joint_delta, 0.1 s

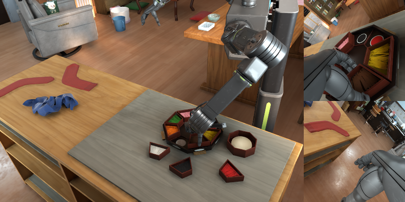R joints 123 26 -112 99 -98 67 -105, 565 -59 1135, 0 0 -100, 100 0 0, 81, tips 13 -10 103, 18 89 104, 3 90 105, -11 90 102, -24 88 86. L joints 49 123 -100 101 -24 56 55, 155 529 909, 1 0 -100, -48 88 0, 52, tips 13 -4 105, 20 -69 105, 6 -69 105, -9 -35 47, -18 -35 43. Torso joints 741. Base. Camera -20 1296 1681, 34 -73 -59, -93 -36 -9

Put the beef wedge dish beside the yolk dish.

L504492490496500493495485t501492500i500505500m500504499r500500500l500500500 B500500500
